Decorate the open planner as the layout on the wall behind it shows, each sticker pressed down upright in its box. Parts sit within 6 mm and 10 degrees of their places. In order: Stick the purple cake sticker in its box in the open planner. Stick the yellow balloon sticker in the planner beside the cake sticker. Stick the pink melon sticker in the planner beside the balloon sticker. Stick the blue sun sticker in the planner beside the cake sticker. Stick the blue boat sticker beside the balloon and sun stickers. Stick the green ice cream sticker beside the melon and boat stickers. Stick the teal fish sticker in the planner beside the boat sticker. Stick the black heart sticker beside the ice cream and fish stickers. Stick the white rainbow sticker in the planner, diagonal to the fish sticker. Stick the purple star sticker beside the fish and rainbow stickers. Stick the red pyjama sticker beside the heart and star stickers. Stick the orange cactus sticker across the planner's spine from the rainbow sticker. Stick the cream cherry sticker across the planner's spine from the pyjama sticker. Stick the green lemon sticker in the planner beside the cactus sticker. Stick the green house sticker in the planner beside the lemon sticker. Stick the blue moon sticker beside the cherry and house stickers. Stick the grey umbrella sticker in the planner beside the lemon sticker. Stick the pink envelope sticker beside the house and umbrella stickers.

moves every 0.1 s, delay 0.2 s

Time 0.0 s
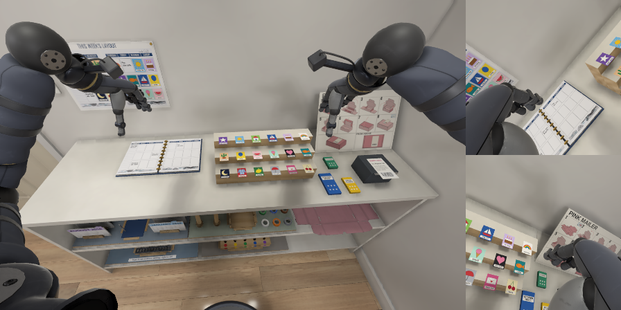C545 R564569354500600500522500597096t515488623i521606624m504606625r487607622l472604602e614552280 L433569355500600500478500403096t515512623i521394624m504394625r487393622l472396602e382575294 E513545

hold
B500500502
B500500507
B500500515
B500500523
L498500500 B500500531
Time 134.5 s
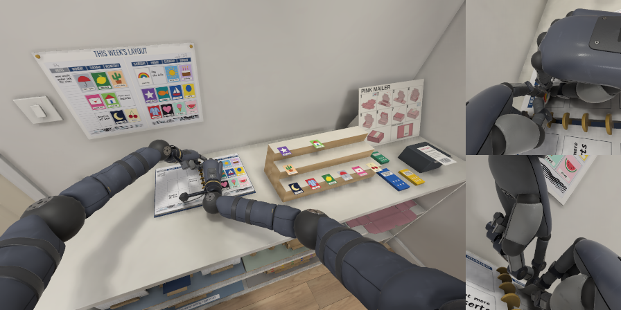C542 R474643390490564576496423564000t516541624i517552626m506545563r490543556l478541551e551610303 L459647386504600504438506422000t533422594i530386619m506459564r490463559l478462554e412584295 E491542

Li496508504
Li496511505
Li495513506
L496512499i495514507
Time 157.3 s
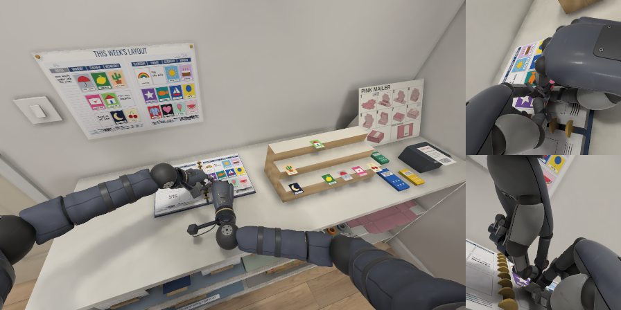C542 R483642360480565574497425566000t516544624i516554625m506546562r490543556l478542551e572618291 L469645356502600503445503417000t533422594i528390621m506459564r490463559l478462554e394584283 E491542

L491517495i499505502
R500499500 Li498507503
Li497510504
Li496512505
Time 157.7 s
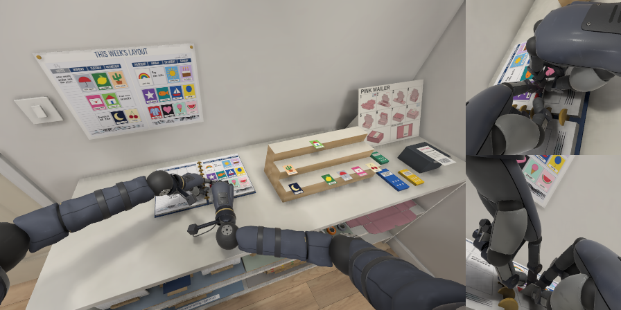C542 R483643361480565574497424565000t515543624i516554625m506546562r490543556l478542551e572618292 L467648355504600506445507417000t533422594i531381617m506459564r490463559l478462554e392585281 E491542

Rt502508497i501493498 Li496514506
Rt500503499i500498499 Li495515507
Rt500499500i500501500 Li495516507
Rt500498500i500502500 Li495517508
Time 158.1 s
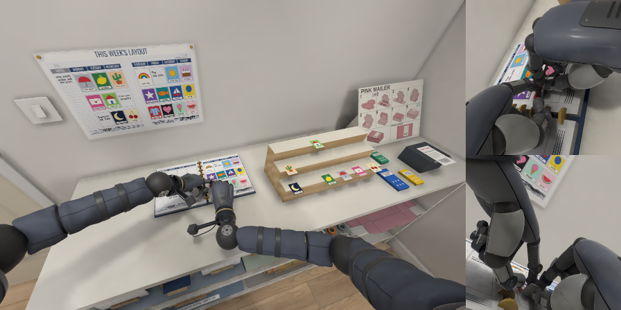C542 R483642361480565574497424565000t515544624i516554625m506546562r490543556l478542551e572618292 L467649355505600507444508417000t533422594i532380616m506459564r490463559l478462554e392586281 E491542

Rt500497500i500503500 Li494518508
Rt499496500i499505500 Li494519508
Rt499489500i499508500m500499505r500500503l501498503
Rt499488499m500498507r500499504l500499503 Li495519507
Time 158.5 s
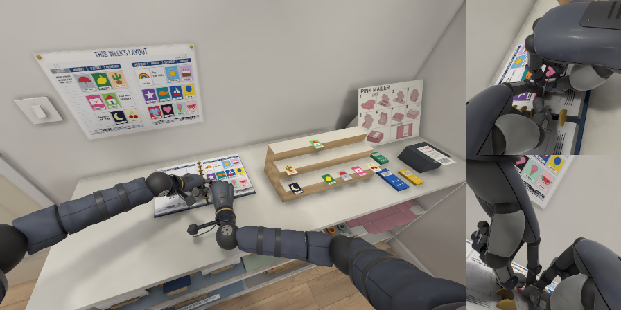C542 R483642361480564574497424565000t516540624i516556625m506546562r490543556l478542551e572618292 L467649355506600507444509417000t533422594i531382618m506459564r490463559l478462554e392586281 E491542

R500501501t499489499m500499504r500498507l501498505 Li495520507
Rt499491499m500498504r500499504l500499503 Li495521507
R500501499500499500500m500499504r500501504 Li495522507
R500500498t499492501m500499504r500500502l500500502 Li494523507
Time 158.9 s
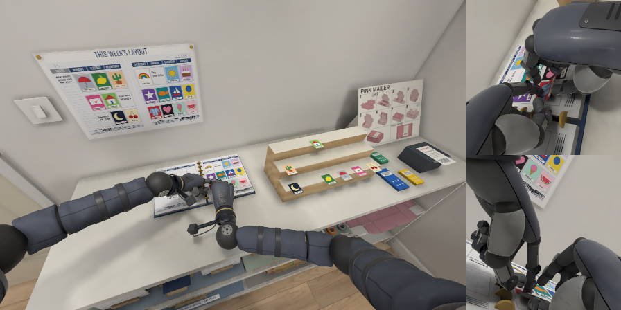C542 R483642361480564574498424565007t516531623i515564625m507544568r490541560l478540554e572618292 L468648355506600507444509418000t533422594i530384619m506459564r490463559l478462554e392586281 E491542

R500499497t498493501r500500502 Li494524507
R500499496m500501502 Li494525507
R500498494t498495501r500499501l501500502 L494513498495499505500i494526507
R502498491t498496501r500499501 Li494526507
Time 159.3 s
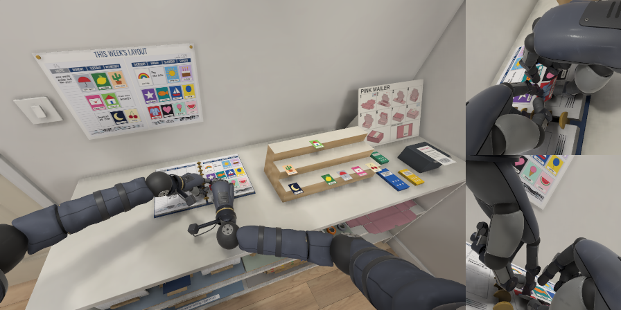C542 R483641361479564574497424565011t516528623i515564625m507542572r490541564l478540557e572618292 L468648355506600507444509418000t533422594i530385619m506459564r490463559l478462554e392586281 E491542

R503497487t498498501m500500501r500499501 L493514497i494527507
R503496487 Li494527507
R503494490t501504500 L494513497i495528507
R510491492499499499500t501505500e515495501 L499506501i495529507
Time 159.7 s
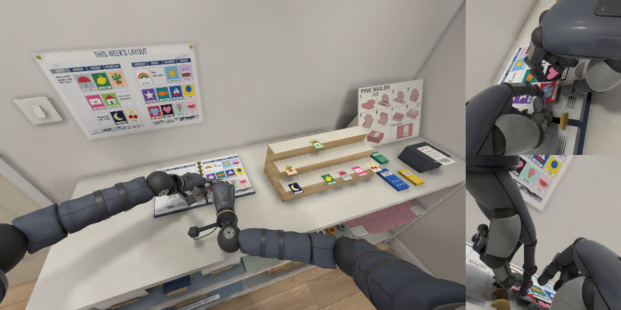C542 R484640357479564574497424565015t514524624i515564625m507543574r490540565l479540559e574619291 L468648356506600507444510418000t533422594i529387620m506459564r490463559l478462554e392586281 E491542

R520487492498498498500e526490501 L504497503
R534484495498497498500e539484498 L505491501
R546483499498497498500e549477495 L504489497i497522502
R551482502498497498500e553471494 L504494492i499511500
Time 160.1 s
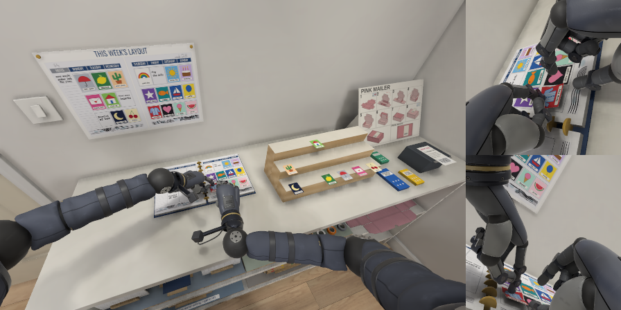C542 R489636352479565573495425566010t515528625i515564625m507543574r490540566l479540559e581617290 L469646356505600506444508417000t533422594i526398624m506459564r490463559l478462554e393584282 E491542

R552482502498497498500e552466491 L503501490i502491498
R552483503498497498500e550462487 L499512491i504482498
R552483504498497498500e548459483 L495517494i504482497
R552483503498497498500e544457480 L494516496i503488498
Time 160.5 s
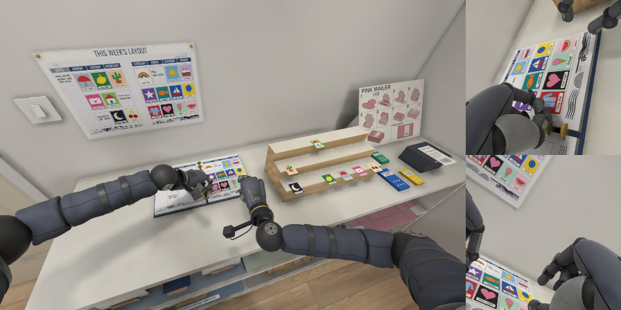C542 R510628352478568570490427568010t515529625i515564625m507543574r490540566l479540559e603605287 L471644353502600503445504417000t533422595i524414626m506459564r490463559l478462554e393583283 E491542

R552484504498497499500e540454477 L497512498i502492498
R552484505498497499500 L503503501i502492498
R552484505498497498500 L507495501i502491497
R547485504498497498500 L508493495i502491496
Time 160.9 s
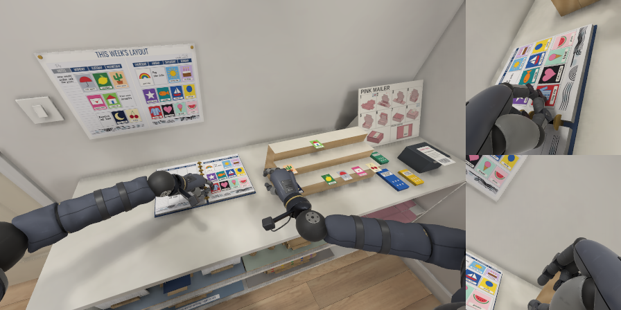C542 R532621354476571567485429569010t515529625i515564625m507543574r490540566l479540559e623586279 L470646353504600505445506417000t533422594i528396623m506459564r490463559l478462554e392585282 E491542

R540488502498497498500 L505496489i501496498
R526495503 L499507489i499502501
R513501505499499499500 L495514493
R505503505499499499500 L495513498
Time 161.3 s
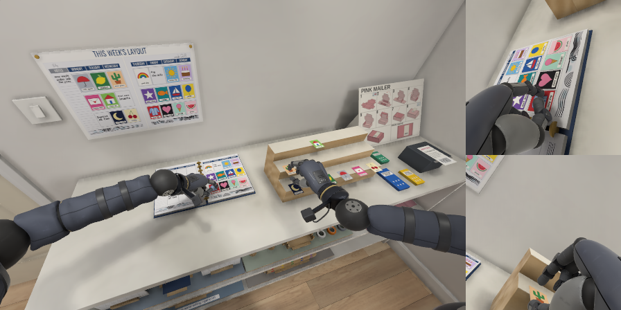C542 R552615354475573563480432571010t515529625i515564625m507543574r490540566l479540559e633567266 L472644350502600503445504417000t533422594i530386619m506459564r490463559l478462554e392584282 E491542

L497507499i499504501
L501499501i499505502
R499501501 L504491503
L503488503i499505502
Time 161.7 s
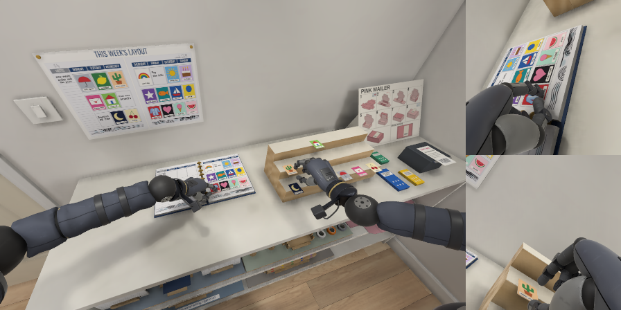C542 R556615356475574562478433571010t515529625i515564625m507543574r490540566l479540559e634565265 L471647348503600504444505417000t533422594i530385619m506459564r490463559l478462554e391586280 E491542

L501488500
L499493499i499500500
L499497500i500499500
hold
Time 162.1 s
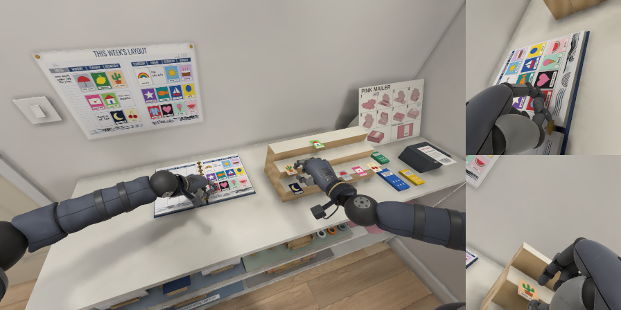C542 R556615356475574562478433571010t515529625i515564625m507543574r490540566l479540559e634565265 L472643348502600503445503417000t533422594i529391622m506459564r490463559l478462554e392584281 E491542

hold
R498509505501500501500 L495495504
R496516510503500501500 L489490509
R496515513504500501500 L478488518
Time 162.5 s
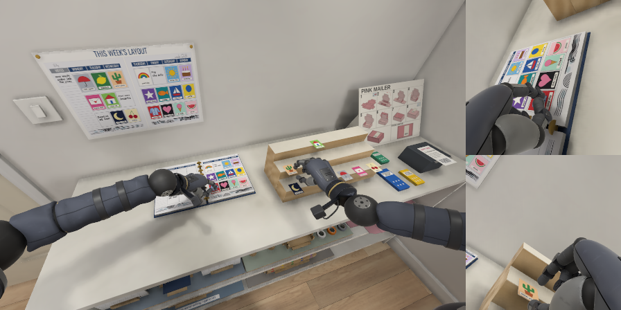C542 R556615356475574562478433571010t515529625i515564625m507543574r490540566l479540559e634565265 L472643348502600503445503417000t533422594i528390622m506459564r490463559l478462554e392584281 E491542

R497510513503501501500t500504500i500497500 L468489525e492483500
R497505509t500505500i500496500 L462491530
R498502504501500500500t500505500i500496500 L460495531
R500500500t500505500i500495500 L460499532
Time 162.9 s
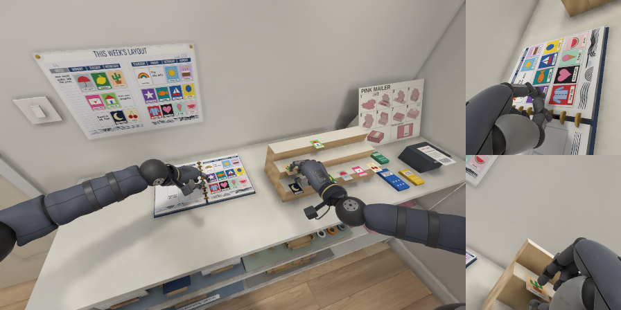C542 R554621361474571565479430568009t515530625i515564625m507543574r490540566l479540559e631572269 L463638356502600503445503417000t533422594i528390622m506459564r490463559l478462554e389579281 E491542

Rt500505500i500495500 L460501532
R501499498t500505500i500495500 L462503531500501500500
R501499497t500505500i500499500 L464504528
R501499497t500505500 L473504521
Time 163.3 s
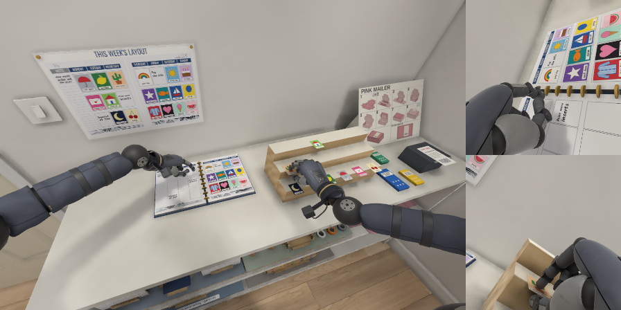C542 R554621362474570566479429567000t515536625i516558626m507543574r490540566l479540559e631573269 L446637369502600503445503417000t533422594i529390622m506459564r490463559l478462554e389576282 E491542

R501499498t501503499i501496499 L482503514
R500498499t501507497i502490497m500500498r500500499l500500499 L491501507
R500497499t501508497i502488497m500500497r500500497l500500497
Rt501509496i502489496m500500497
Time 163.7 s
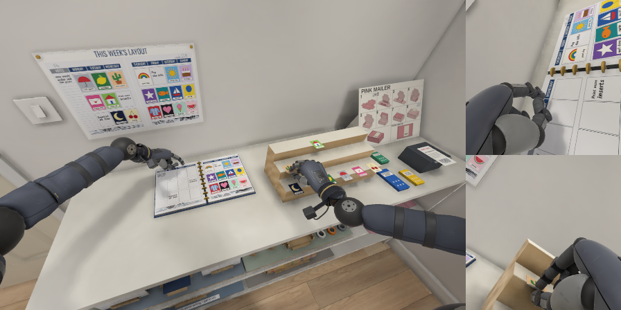C542 R554621361474570566479429567000t515541625i516557626m507543574r490540566l479540559e631572269 L434639379502600502444503417000t533422594i528390622m506459564r490463559l478462554e393578285 E491542

Rt501510496i502489496m500500497r500500497
Rm500500497r500500497l501501498
Rm500500497l501501498
R500499500i501490496m500500497r500500497l501501498
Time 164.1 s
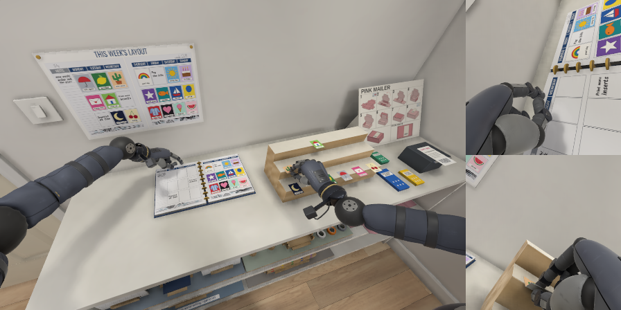C542 R554620361474570566479429567000t516542624i517553625m507543571r490540563l479540557e631572269 L433639380502600503444503417000t533422594i528390622m506459564r490463559l478462554e393578285 E491542

R500495500m500500497l500500498
R500490499m500500497r500501497l500500498
R501482497
R500477497m500501498l500501498
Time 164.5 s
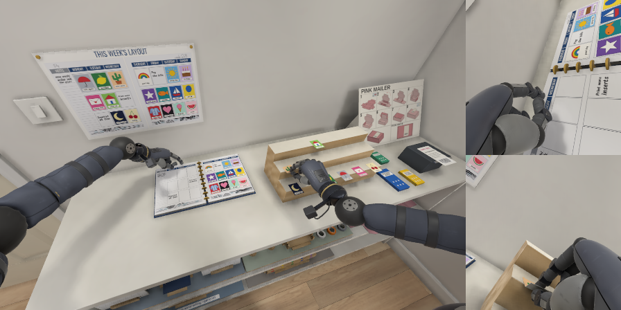C542 R554619361474570566479429567000t516542624i517553625m507543567r490540559l479541554e632571268 L433639380502600503444503417000t533422594i528390622m506459564r490463559l478462554e393578285 E491542

R493480499500501501500
R483486501m500501498r499501499
R467493506501501502500e488519522
R454498510501502502500
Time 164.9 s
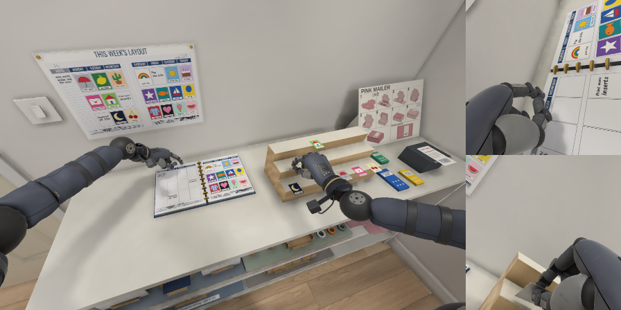C542 R553611360474570566480429568000t516542624i517553625m507544564r490541557l479541552e633568268 L433639380502600503444503417000t533422594i528390622m506459564r490463559l478462554e393578285 E491542

R447502512501502502500r500501499
R446506513500502501500
R446508513501502501500e459536537
R446509513501502502500e455532535
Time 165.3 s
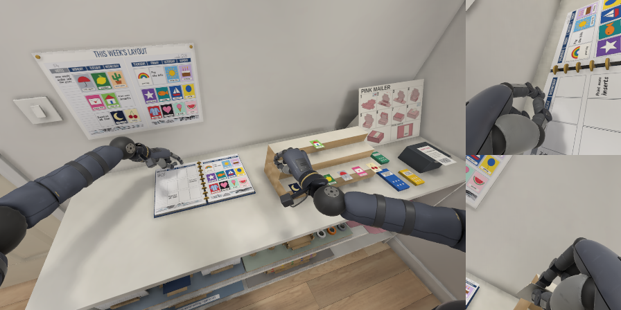C542 R539609363474569567483428567000t516542624i517553625m507545563r490542557l478542551e624580280 L433639380502600503444503417000t533422594i528390622m506459564r490463559l478462554e393578285 E491542

R446510513501502502500e452530530
R446511513500502502500e450527526
R447512513501502501500e448524522 L500500500
R447512514501502501500e447521519
